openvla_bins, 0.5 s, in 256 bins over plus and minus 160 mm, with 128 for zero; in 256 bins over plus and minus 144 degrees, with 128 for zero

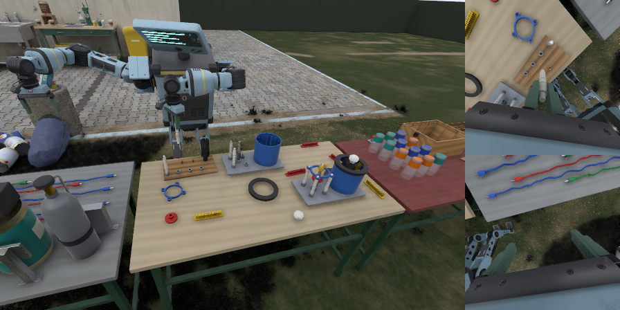R -936 -221 1076, -4 80 59, -97 10 -21, 110. L -278 -144 1078, -5 80 59, -67 -46 58, 15. Base. Camera 833, 4 -80 -59

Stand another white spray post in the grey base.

128 128 128 128 128 128 255 130 120 127 128 128 128 23 128 128 128
